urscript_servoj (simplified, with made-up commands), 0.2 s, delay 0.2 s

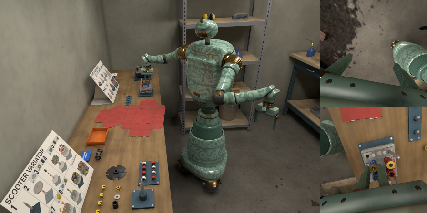R joints -12 66 24 125 121 -132 17, 318 -442 113, 3 0 -100, 82 -57 2, 19. L joints 69 14 95 120 65 132 0, 153 575 82, 0 0 -100, 0 -100 0, 110. Torso joints 349. Base. Camera 1354 1135 832, -53 -72 -46, -79 61 -4
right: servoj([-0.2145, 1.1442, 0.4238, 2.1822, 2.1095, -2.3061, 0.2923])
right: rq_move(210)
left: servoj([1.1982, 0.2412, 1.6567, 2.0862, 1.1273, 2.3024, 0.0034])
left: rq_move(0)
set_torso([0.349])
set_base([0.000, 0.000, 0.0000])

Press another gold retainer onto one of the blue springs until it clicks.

right: servoj([-0.2151, 1.1391, 0.4137, 2.1748, 2.1041, -2.3016, 0.2841])
right: rq_move(255)
left: servoj([1.2038, 0.2387, 1.6526, 2.0910, 1.1220, 2.3022, 0.0015])
set_torso([0.348])
